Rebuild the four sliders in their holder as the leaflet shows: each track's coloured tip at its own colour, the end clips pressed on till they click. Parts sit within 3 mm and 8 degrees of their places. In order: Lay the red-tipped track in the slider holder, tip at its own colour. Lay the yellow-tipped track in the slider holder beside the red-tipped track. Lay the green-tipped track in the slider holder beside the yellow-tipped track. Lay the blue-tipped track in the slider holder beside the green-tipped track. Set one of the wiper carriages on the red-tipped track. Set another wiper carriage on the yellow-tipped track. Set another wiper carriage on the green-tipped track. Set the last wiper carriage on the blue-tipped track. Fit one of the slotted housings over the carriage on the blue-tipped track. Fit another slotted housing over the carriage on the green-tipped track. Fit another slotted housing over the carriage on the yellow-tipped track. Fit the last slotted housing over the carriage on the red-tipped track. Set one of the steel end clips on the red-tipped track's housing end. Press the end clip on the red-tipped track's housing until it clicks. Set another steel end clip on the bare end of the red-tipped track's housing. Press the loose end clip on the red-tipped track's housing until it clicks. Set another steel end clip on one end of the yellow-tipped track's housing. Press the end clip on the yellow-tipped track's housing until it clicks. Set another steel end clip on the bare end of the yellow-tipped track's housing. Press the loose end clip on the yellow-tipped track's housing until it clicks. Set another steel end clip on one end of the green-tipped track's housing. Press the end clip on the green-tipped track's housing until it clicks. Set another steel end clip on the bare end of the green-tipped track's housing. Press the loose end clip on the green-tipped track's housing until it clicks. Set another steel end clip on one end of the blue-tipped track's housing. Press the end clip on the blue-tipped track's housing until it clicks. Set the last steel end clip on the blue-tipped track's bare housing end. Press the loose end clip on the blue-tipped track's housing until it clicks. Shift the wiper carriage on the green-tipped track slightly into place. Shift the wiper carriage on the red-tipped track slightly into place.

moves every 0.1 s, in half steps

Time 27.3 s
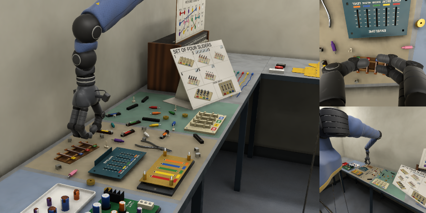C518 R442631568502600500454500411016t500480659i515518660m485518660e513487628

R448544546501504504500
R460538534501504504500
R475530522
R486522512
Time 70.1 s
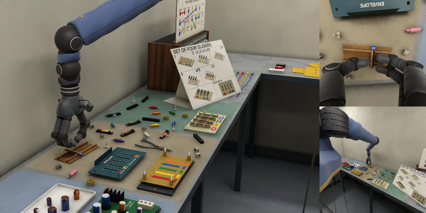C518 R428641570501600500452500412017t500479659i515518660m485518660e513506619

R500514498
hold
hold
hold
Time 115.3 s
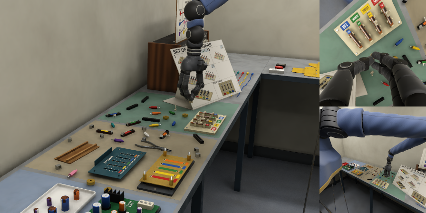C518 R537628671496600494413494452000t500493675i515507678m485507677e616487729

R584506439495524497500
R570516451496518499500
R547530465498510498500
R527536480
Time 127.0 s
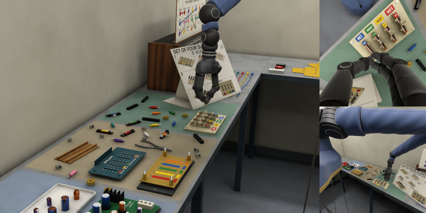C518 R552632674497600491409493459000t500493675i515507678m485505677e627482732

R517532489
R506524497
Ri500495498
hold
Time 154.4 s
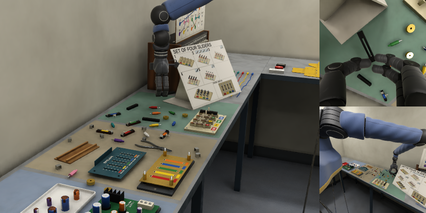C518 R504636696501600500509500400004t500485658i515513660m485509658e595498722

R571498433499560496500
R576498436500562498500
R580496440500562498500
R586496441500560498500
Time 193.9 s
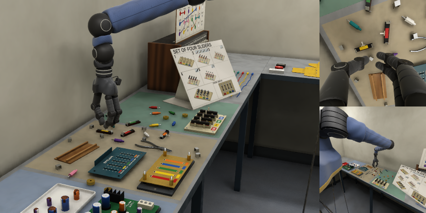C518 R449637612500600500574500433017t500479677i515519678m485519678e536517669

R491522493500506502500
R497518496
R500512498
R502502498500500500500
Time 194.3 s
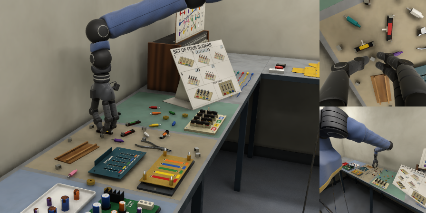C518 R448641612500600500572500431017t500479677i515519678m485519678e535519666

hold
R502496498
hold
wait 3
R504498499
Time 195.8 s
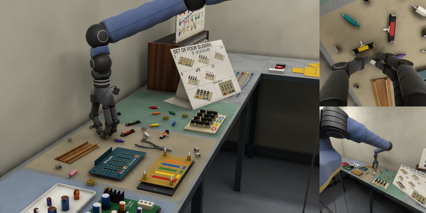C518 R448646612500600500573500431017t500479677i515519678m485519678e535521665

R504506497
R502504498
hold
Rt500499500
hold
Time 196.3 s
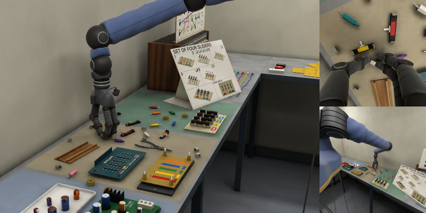C518 R448647612500600500573500431017t500480676i515519678m485519678e535522665

hold
Rt500504500i500495500m500495500
hold
Rt500504500i500495500m500495500
Rt500502499i500498499m500498499
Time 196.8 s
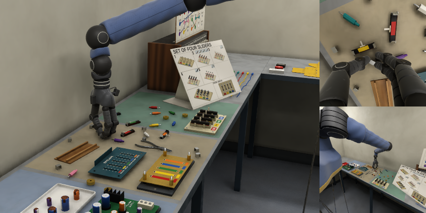C518 R448647612500600500573500431011t500482677i515515678m485515678e535522665

Rt500505498i500497498m500496498
Rt500508497i500495498m500495498
Rm500495498
hold
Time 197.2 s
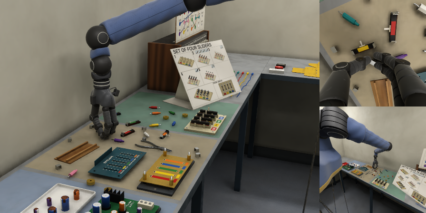C518 R448647612500600500573500431005t500484676i515510676m485514678e535522665

Rm500494498
Ri500499500
hold
R504488499
R504474499
R508454501500502502500
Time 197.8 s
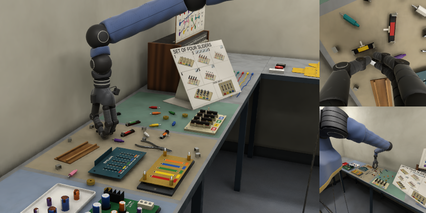C518 R448645612500600500573500431005t500485675i515509676m485515678e535521665

R520438501502506500500
R544434508504510499500e513466534
R573444514504512499500e522450551
R600462522506516497500e533456560
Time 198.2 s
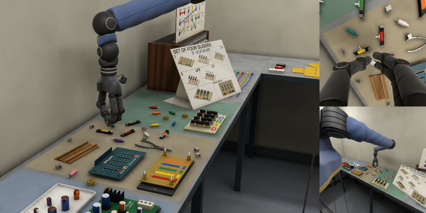C518 R456633614499600502568502427005t500485675i515509676m485515678e539513675

R615480524506520497500e537460559
R621492525506522497500e543474558
R621494525506524497500e542478553
R621496523507524495500e539476547
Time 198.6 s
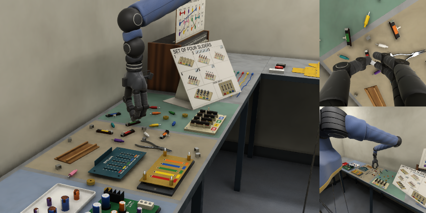C518 R480631619500600506556505418005t500485675i515509676m485515678e548506688

R621496523508524497500m500492498e539480543
R621498523508526497500e541486543
R623498527508526497500e538480539
R621496525508524499500e538478537
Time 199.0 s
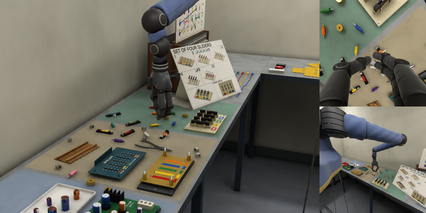C518 R505631624503599511541509409004t500485675i515509676m485515679e557501697

R621494525508524499500
R621496523508522499500
R619498523506522499500
R612500522506520499500
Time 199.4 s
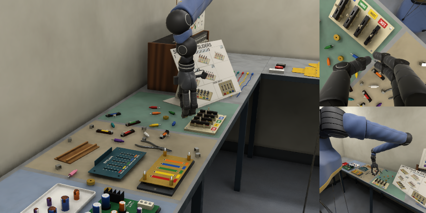C518 R530630630504599515525514404004t500485675i515509676m485515679e566500705

R604502521506516499500e541500528
R589508515504510499500e531498520
R568516512504508499500t500505499i500499500m500491496
R546522508
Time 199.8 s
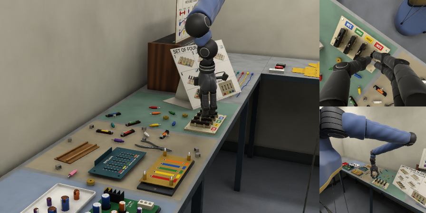C518 R549633634505598518516517403004t500485676i515509676m485514678e573501710

R525524502
R510518501
R504508499t500505498m500493497
Rt500504499i500501501m500494498
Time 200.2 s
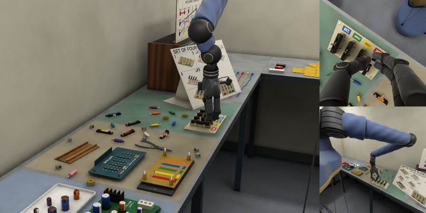C518 R552637635506598519516518403004t500484676i515508676m485514678e573503710

Rt500503499
Ri500501500m500495498
Rt500502499i500501500
Ri500502500m500496498
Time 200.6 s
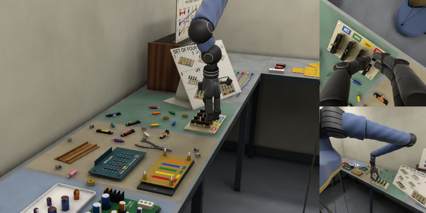C518 R552637635506598519516518403005t500484677i515509677m485514678e573503710

hold
Rt500503499m500495498
Rt500506498i500498499m500493497
Ri500497499m500492497
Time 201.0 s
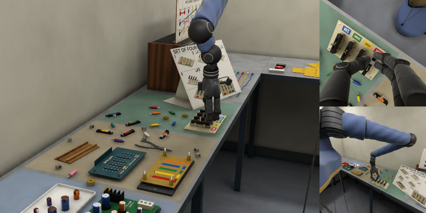C518 R552637635506598519516517403006t500484676i515510677m485514678e573503710

Rt500507497
Rt500506498
hold
Rt500505498
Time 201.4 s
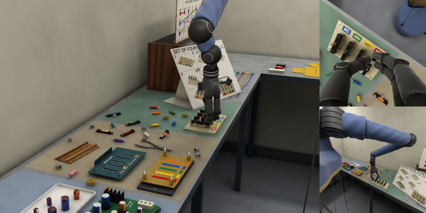C518 R552637635506598519516517403004t500485676i515508676m485514678e573503710

hold
Rt500504498i500501500m500493498
hold
Rt500504499
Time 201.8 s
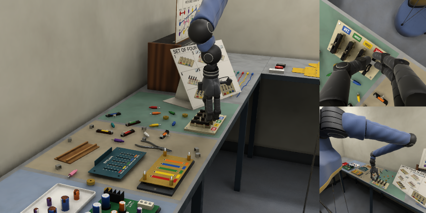C518 R552637635506598519516517403005t500485676i515509676m485514678e573503710

Rt500505498i500499500m500492497
R501498496501500496500t500506498m500491497
R497500492505500491500m500492497
R494504489506500489500t500505498e458500472
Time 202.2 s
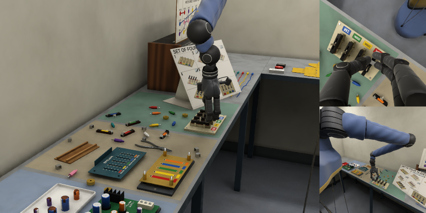C518 R552637634509598520516518403004t500485676i515508676m485514678e571503708

R497504492t500504499i500501501m500493498e467488479
R502502498m500494498e487488492
R504500501t500503499
R507500503t500502499i500502500m500495498
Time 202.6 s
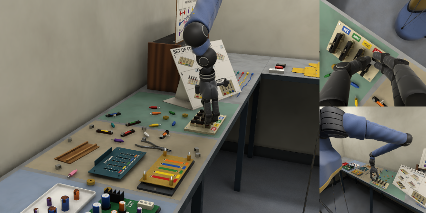C518 R551639634512597522517519403005t500484677i515509677m485514678e566502705

R503498504498498500500t500501499
R503498504492498501500i500502501m500496499
R505498503483500507500t500503499i500501500m500495498
R507498503477502509500t500506498i500499499m500494497
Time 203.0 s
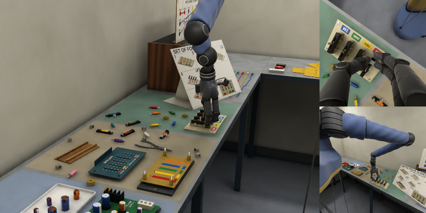C518 R551639635510598516517514402007t500483676i515511677m485514678e572500709

R507500505475500510500t500507498i500497499m500493497
R505502503477500509500m500492497
R502504502483500507500
R502506498488500504500t500505498m500493498
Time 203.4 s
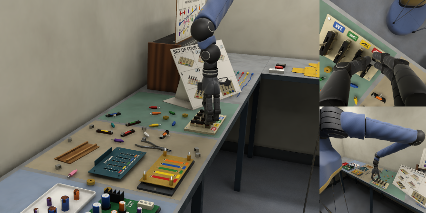C518 R552640635504600501517500401004t500485676i515508676m485514678e587498718

R502506498t500504499i500501500
R502504498t500503499m500494498
R502504498t500502499i500502501m500495498
R504504497t500501499i500502501
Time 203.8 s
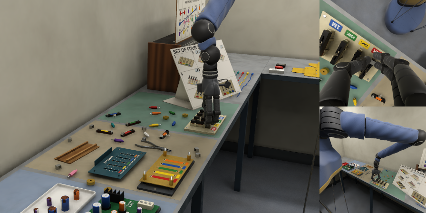C518 R552642635504600499517498401005t500484677i515509676m485514678e588498719

R504504497i500502501
Rt500503499i500501500
R502500500t500505498i500499499m500494498
Rt500507498i500497499m500493498
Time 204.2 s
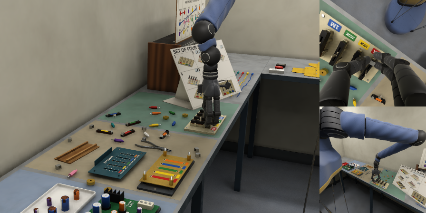C518 R552642635504600499517498401006t500484676i515510677m485514678e588498719

hold
Rm500492497
Rt500505498m500493498
Rt500503499i500501500m500496499
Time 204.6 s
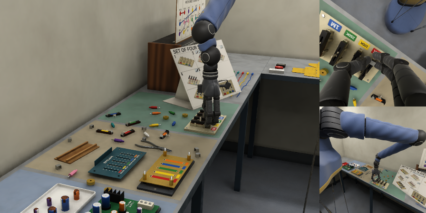C518 R552642635504600499517498401004t500485676i515508676m485514678e588498719

Rt500501500m500499500
R502498498t500499500m500501500
Rt500498500i500503500m500502500
Rt500496500i500504500m500503500
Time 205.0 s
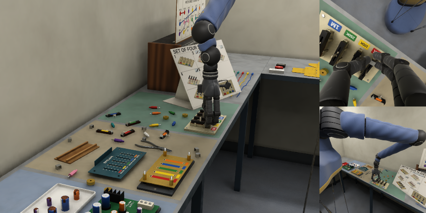C518 R552642635504600499517498401007t500483677i515509676m485516678e588498719

Rt500496500i500505500m500504500
Rt500496500
Rt500498500
Rt500500499i500504501
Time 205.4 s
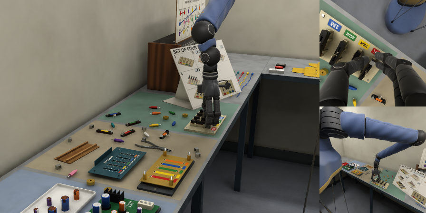C518 R552642635504600499517498401015t500479677i515514676m485519678e588498719

Rt500501500i500505502
hold
Rt500500501i500503501
R502492498
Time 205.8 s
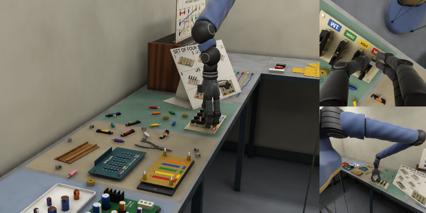C518 R552642635504600499517498401017t500479677i515519678m485520678e588498719

R502480498500498502500
R504472497503492504500
R503474495507484505500
R505482493509476507500
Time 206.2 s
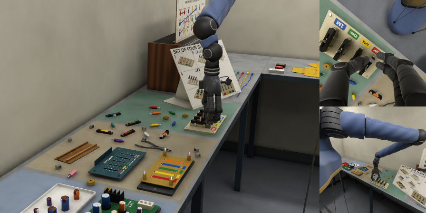C518 R552638635501600502525501403018t500479677i515519678m485520678e589497719

R506490487509472507500
R508496483509470507500
R507498481511470506500
R507498481511472504500
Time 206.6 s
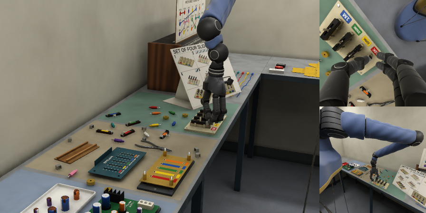C518 R553637632495600508545509411018t500479677i515519678m485520678e584499717

R507500481509478505500
R506504483507482503500
R506510489
R505514495
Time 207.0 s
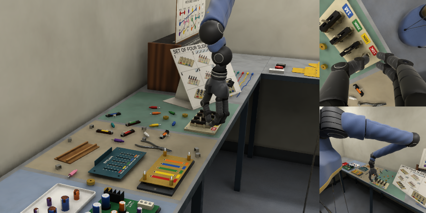C518 R553639630493599511554514417017t500480677i515519678m485520678e579502713

R506516499t500499500
R506520499500500500500
R506522499
R506526497
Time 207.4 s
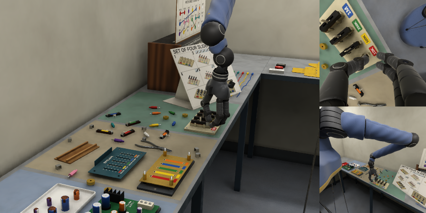C518 R553640630491599513554516417018t500479675i515519678m485520678e578503712

hold
hold
R504506499t500500502
R504486499t500500503
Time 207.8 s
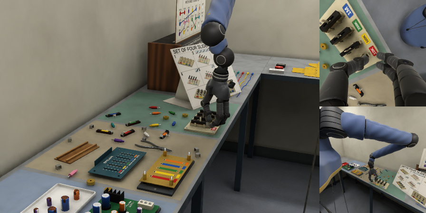C518 R553639629491599513554516417018t500479676i515519678m485520678e577503712

R492462497495504497500
R473442492496506499500t500500501
R437450483496510501500t500500499
R401472474496514501500e460486477
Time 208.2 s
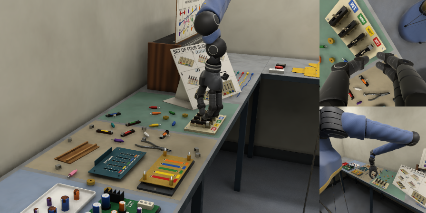C518 R544631628492599511549513414018t500479677i515519678m485520678e578500713

R383490473496518501500t500500499e444490464
R375496472496522503500
R377500471497524505500
R379498473495524505500
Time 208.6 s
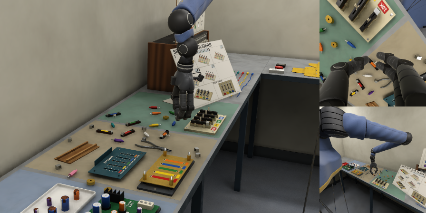C518 R517630622493599509534511407018t500479677i515519678m485520678e565499704

R381498473495526505500
R381498473495526505500e449506457
R379500471495526505500e447504453
R379500471495528505500e448506451
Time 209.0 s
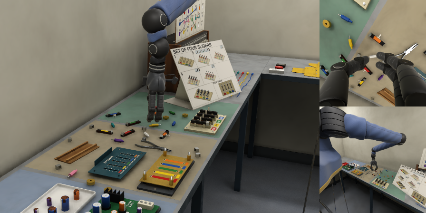C518 R491631616492600506516507401018t500479677i515519678m485520678e553500694

R379498471495528505500e450510449
R379498473495528505500e449516443
R379498473495528505500e449516439
R379498473495528505500e448518433
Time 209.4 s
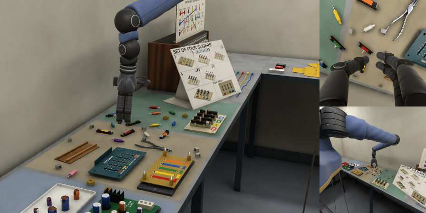C518 R465631611492600503495503400018t500479677i515519678m485520678e542503682

R379498471495526505500e447516427
R379500471494524503500e446516419
R377498473494524503500e445518411
R379498473495522505500e446518407
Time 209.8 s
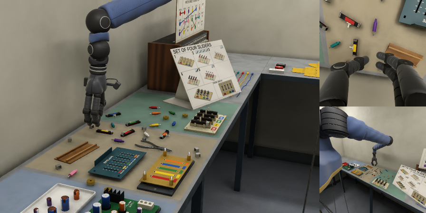C518 R438631605492600500477498403018t500479677i515519678m485520678e530505665

R387504474497520505500
R400512476499516504500
R422522481499512504500
R446532488499508504500
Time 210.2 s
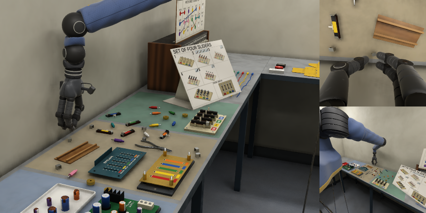C518 R418635601490600498466495406018t500479677i515519678m485520678e521510645

R473534494500504502500
R492528497
R500514498
R502504502
